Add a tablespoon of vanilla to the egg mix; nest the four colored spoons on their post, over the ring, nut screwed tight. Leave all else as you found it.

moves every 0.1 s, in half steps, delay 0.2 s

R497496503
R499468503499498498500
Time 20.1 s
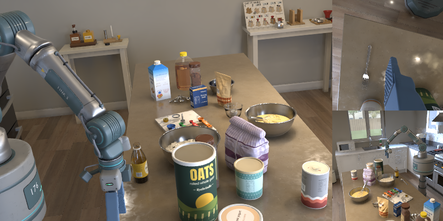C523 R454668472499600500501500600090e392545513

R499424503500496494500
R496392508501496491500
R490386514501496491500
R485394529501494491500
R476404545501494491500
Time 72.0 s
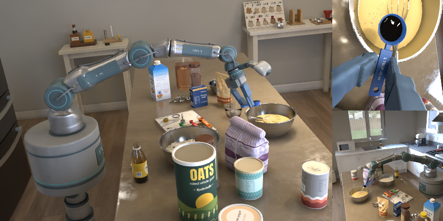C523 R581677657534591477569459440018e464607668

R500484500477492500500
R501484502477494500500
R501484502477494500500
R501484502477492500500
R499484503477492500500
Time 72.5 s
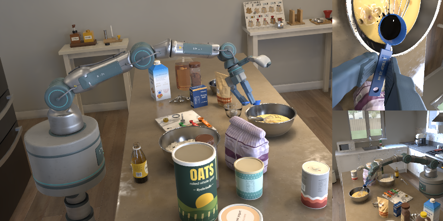C523 R583674658536585461573448455018e464610674

R499486503476492498500
R499486503478492497500
R499482504476492498500
R498482505473492497500
R498484507469490496500
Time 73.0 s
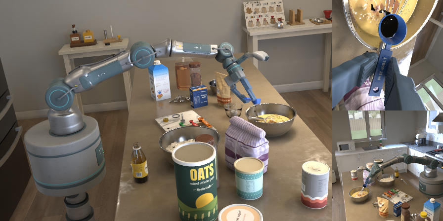C523 R584670659540574446575440473018e464610679

R499480509469488496500
R499480509466488495500
R500480511466488493500
R500482513463488492500
R498482513463488492500
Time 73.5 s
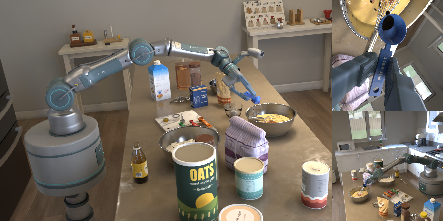C523 R585666661549555432574433499018e462608685

R497486516465488491500
R497486514467488491500
R496488512469490490500
R495488510474492492500
R496492506481494494500
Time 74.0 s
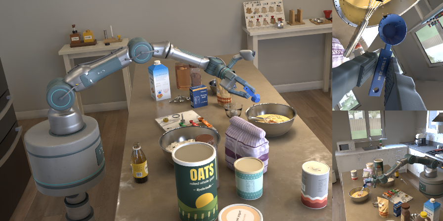C523 R585663665560527425567432529018e461608690

R495492504488496496500
R496496501493498498500
hold
hold
hold
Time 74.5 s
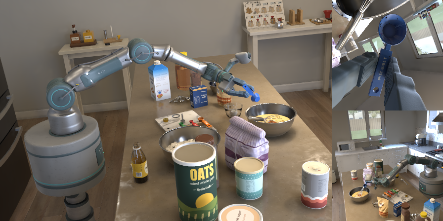C523 R585661667564515425563434541018e461609692

hold
hold
R497496497
R495496493
hold
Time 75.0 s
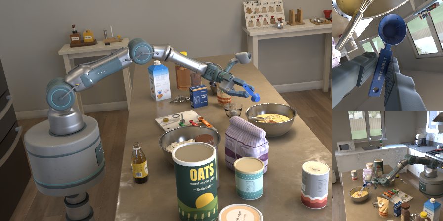C523 R585661667564515425563434541018e461609692

hold
hold
R497500491511504502500
R498504484524508506500
R500504481531510510500
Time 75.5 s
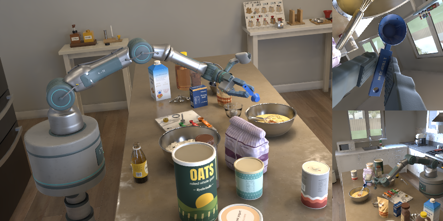C523 R585662667564516425564434540018e461609692

R498506484531512510500
R496508484531512508500
R497510486532510506500
R496508484532510506500
R495508485532510506500
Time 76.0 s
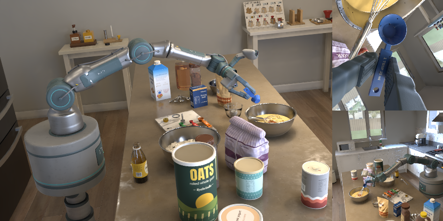C523 R585664663554541426572432515018e461609689

R493512486532510506500
R493512488532510506500
R491512488531510504500
R492512490529510502500
R494504494518506502500
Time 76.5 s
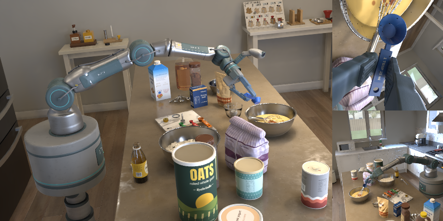C523 R584668659544563437575435488018e463609684

R494500496
hold
hold
hold
hold
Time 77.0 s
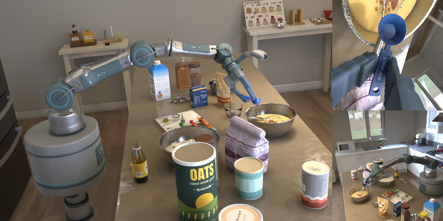C523 R584669658541570442575438478018e463610681

R496498499
hold
hold
hold
B496501500
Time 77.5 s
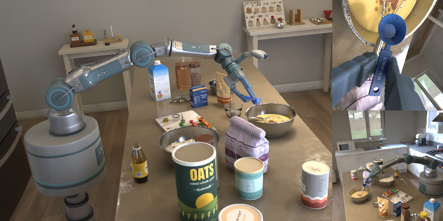C523 R584669659541570442575438478018e463610681

B484503500
R492494501 B468505500
B455508500
B450509499
B453508499
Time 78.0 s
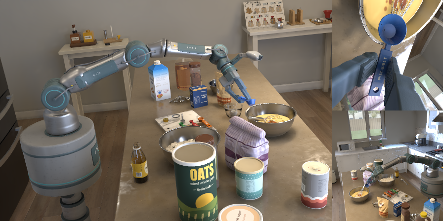C523 R575670660541570442575438478018e457609682

R501506497 B463506500
B478504500
hold
hold
hold
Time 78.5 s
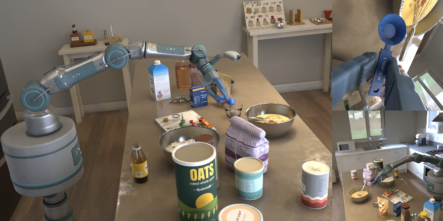C523 R555669662542570442575438478018e436611685

hold
hold
hold
hold
R473510525508488505500
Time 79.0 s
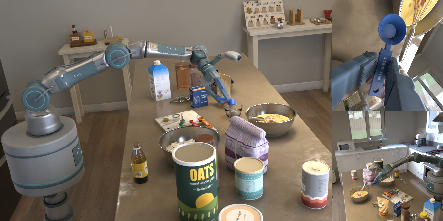C523 R556669662541570442575438478018e436610685

R448520551517476511500
R433520562521470511500
R434524560522470513500
R438528559523470515500
R439526560523470515500
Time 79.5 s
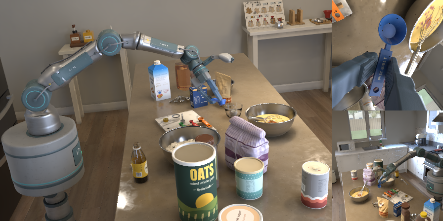C523 R546674672545578457582445485018e429594685

R439524560522470513500
R437524561522468513500
R437526561521468516500
R439524560521470516500
R440524562523470515500
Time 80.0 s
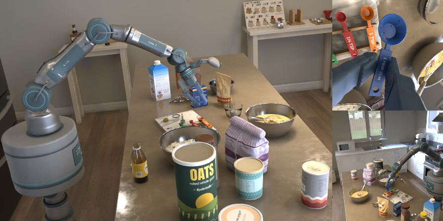C523 R530681689543589485590457501018e419580683

R438524563522470513500
R437524561522470513500
R437524561522468513500
R437524561523468515500
R438526559522470513500
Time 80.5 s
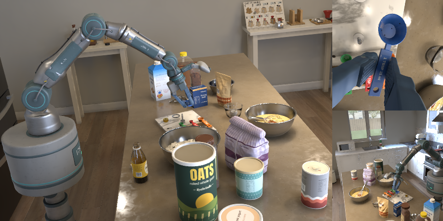C523 R514688705532594512592467519018e415575683

R454536544517478511500
R475544524509488507500
R491534510503494503500
hold
R496496499502500499500
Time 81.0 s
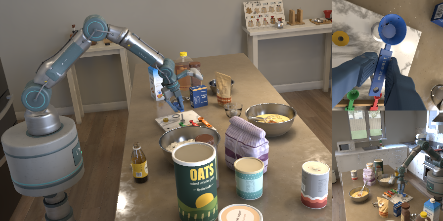C523 R502698716519594529590472532018e416577683

hold
hold
hold
hold
R500498500
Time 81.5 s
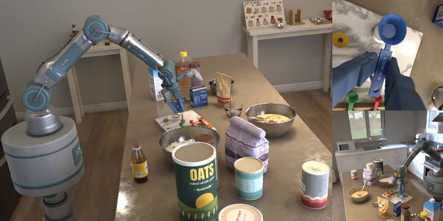C523 R502698717519594530590471532018e417577683

hold
R499498498
hold
hold
hold
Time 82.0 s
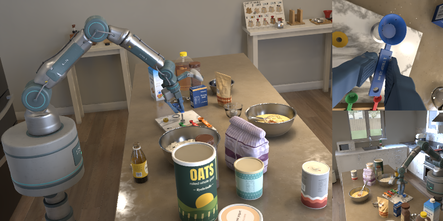C523 R503698717519594530590471533018e417578684

R497506499
R499514496499500498500
R499516496
R497514499
R497522499
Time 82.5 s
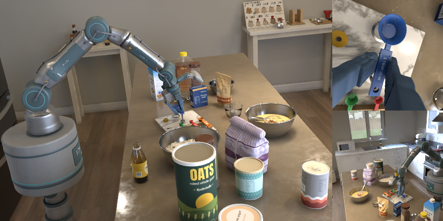C523 R503701716519594530590471533018e418578684

R497530499
R497532499
R497528499
R497516499
hold
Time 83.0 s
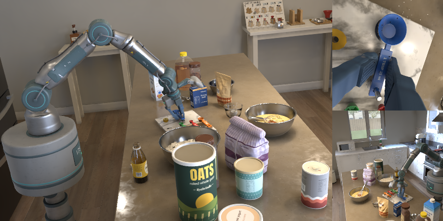C523 R502708716519594530590471533018e421582684

hold
R497498499500500500510
R497498499500500500508
hold
hold
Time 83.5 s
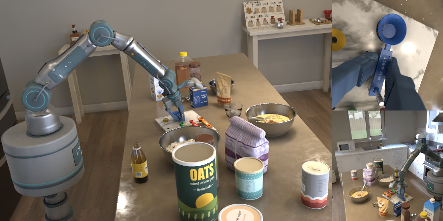C523 R502710716520594530590471532022e422583684

hold
hold
R497480499
R497460497
R506434487497500499500
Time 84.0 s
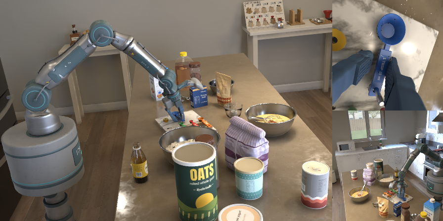C523 R502710716519594529590471533026e422583684

R522426473495500498500
R550450450490502497500
R571486432487504498500
R583506423484506497500
R584506421483506495500
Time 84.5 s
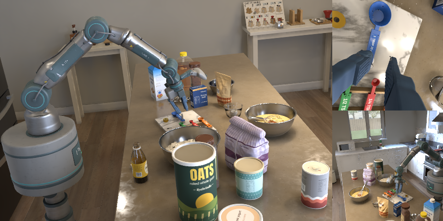C523 R510696709521595524590472533026e418579682

R580504422483506495500
R576504428485504495500
R548502455490502497500
R515498482495502498500
hold
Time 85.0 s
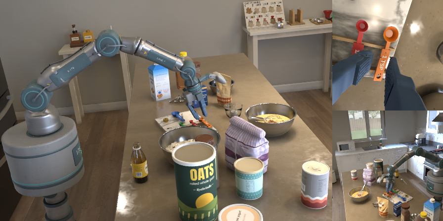C523 R531699689524597510591474533026e429593676

hold
hold
hold
R498498501
R499498503
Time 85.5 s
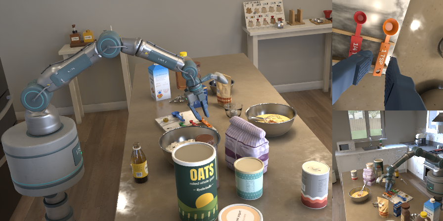C523 R532698688524597509591474533026e430595676

hold
hold
hold
R502518499
R507536502
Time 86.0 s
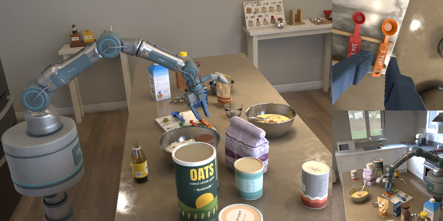C523 R532699689524597509591474533026e430595676

R508546504502498499500
R508538504
R500526500
R497512499
hold
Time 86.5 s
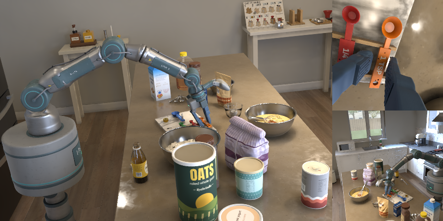C523 R534708689524596510590474534026e433601676

hold
hold
R498498501500500500488
hold
hold
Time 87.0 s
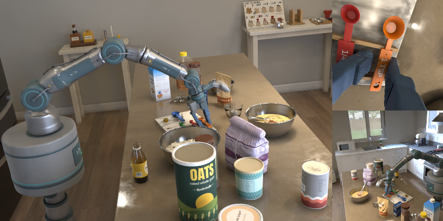C523 R534709689525596510590473534026e434602676

hold
hold
hold
hold
hold
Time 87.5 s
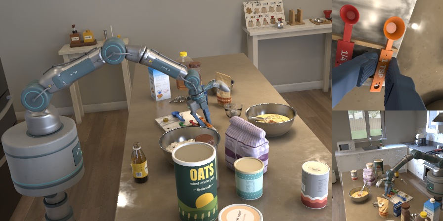C523 R534709689525596510590473534018e434602676

hold
hold
R496496499
hold
R496496499
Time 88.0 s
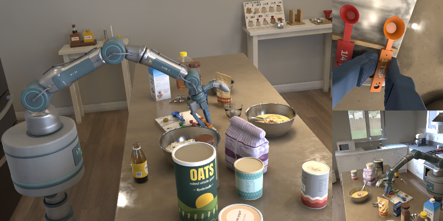C523 R534709689525596510590473534018e434602676

hold
hold
R497476499
R496452499
R483430511
